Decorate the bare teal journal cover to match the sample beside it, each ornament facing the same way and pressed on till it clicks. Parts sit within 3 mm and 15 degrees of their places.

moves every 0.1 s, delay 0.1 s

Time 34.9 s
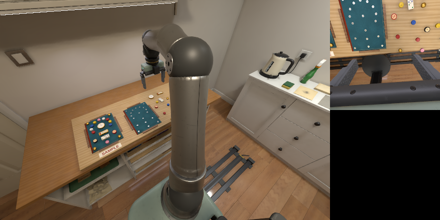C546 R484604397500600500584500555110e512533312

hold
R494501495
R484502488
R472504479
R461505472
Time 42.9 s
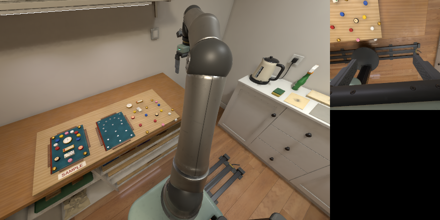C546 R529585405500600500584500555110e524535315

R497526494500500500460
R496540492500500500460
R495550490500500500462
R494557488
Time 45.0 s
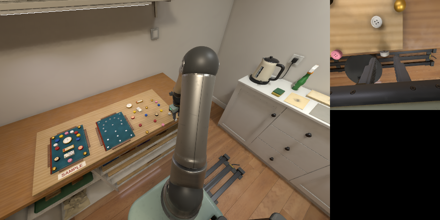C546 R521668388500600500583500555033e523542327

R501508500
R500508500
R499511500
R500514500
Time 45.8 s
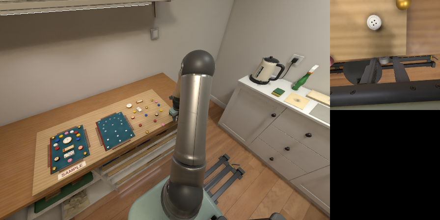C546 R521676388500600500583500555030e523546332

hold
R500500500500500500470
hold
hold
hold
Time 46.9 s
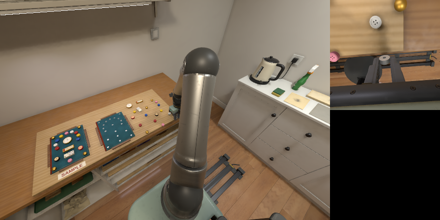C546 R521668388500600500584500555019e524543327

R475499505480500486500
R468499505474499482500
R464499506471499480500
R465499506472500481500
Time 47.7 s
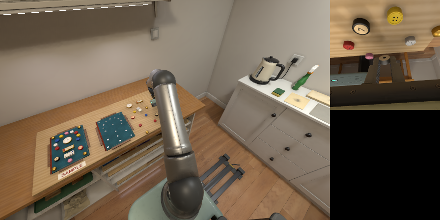C546 R498664392538573443583500555019e497573352

R501515500
R500510500
R500505500
R500502500500500500510
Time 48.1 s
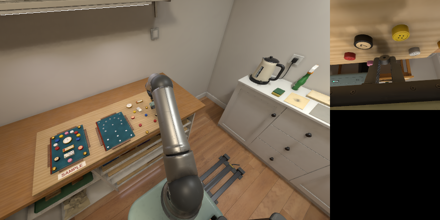C546 R498670392539571441583500555019e496579355

hold
hold
hold
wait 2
R500498500
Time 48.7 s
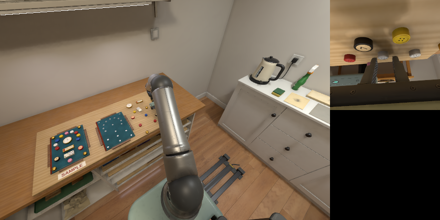C546 R498671392539571441583500555029e496579355

R500490500
R500483500501500501500
R500487500506500504500
R500495501512500508500
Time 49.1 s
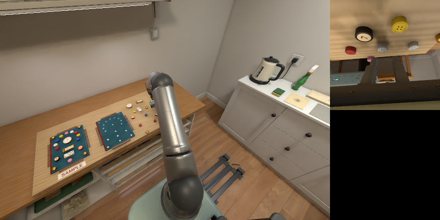C546 R498667392539571442583500555029e496576354

R499497502519500513500
R498497503526500518500
R498496503529500519500
R498496503528500519500
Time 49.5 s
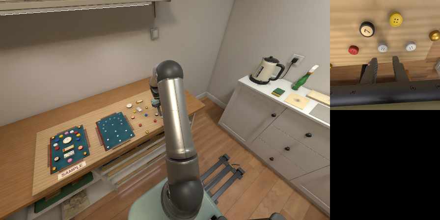C546 R497665393520593470583500555029e503559343

R497496503522500515500
R499497502515500511500
R498499502508500506500
hold
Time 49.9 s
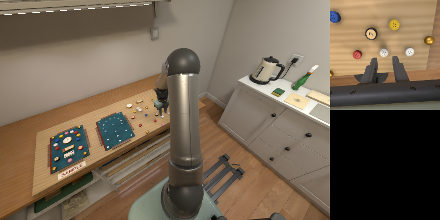C546 R497664394500600499583500556029e512545330

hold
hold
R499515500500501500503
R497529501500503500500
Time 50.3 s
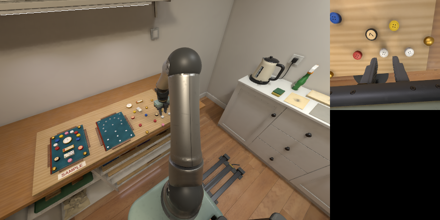C546 R496664395500600500583500555029e512544330

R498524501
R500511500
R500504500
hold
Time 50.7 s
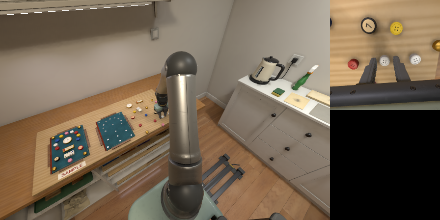C546 R496673395500600500585500553032e511548335

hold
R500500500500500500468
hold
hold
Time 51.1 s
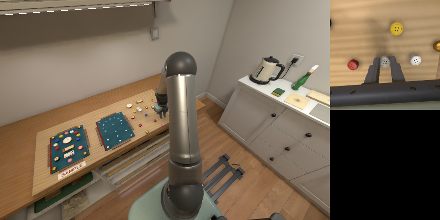C546 R496673395500600500585500553020e511548335

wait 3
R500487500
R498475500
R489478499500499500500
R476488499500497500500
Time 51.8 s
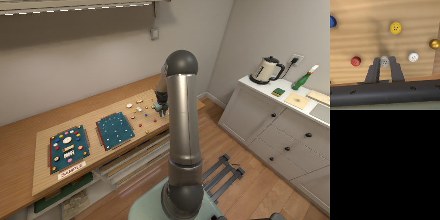C546 R495667395500600500585500553019e511546332

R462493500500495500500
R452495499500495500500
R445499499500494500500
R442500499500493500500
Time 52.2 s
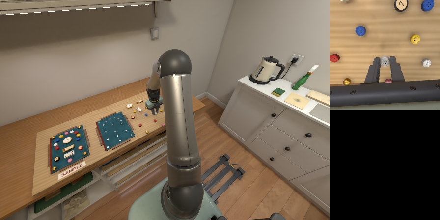C546 R483664395500600500582500558019e504546331

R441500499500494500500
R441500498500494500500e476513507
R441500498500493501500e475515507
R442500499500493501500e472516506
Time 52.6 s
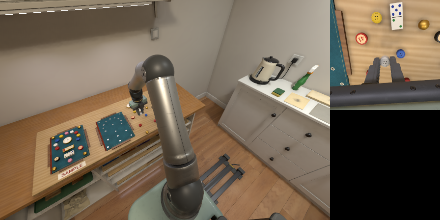C546 R453663394500600500575500566019e493551334

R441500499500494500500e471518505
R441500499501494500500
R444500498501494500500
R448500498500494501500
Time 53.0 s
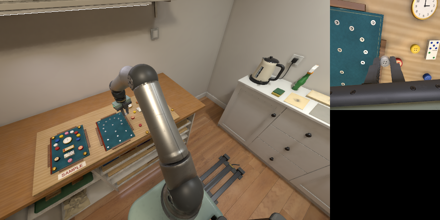C546 R427664394500600500568500573019e480559336

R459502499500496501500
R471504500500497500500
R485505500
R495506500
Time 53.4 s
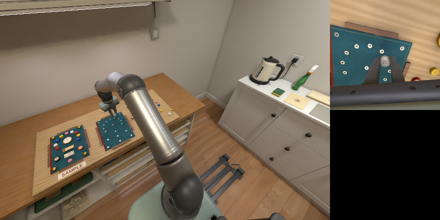C546 R408664393500600500563500578019e469569337

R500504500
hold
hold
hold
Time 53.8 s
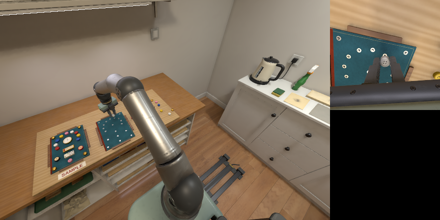C546 R407666393500600500562500578019e468570338

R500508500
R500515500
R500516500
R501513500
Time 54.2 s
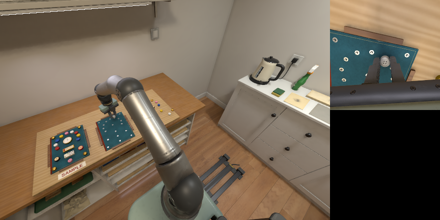C546 R407670393500600500562500578019e467572338

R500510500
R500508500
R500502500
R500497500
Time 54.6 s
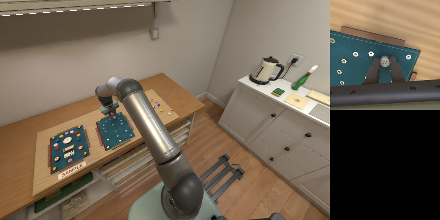C546 R407672393500600500562500578019e467573339

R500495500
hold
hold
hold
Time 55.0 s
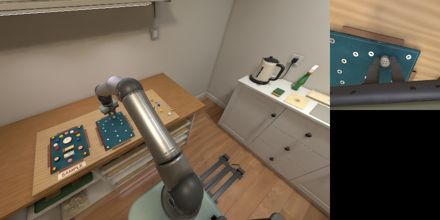C546 R407671393500600500562500578019e467572338

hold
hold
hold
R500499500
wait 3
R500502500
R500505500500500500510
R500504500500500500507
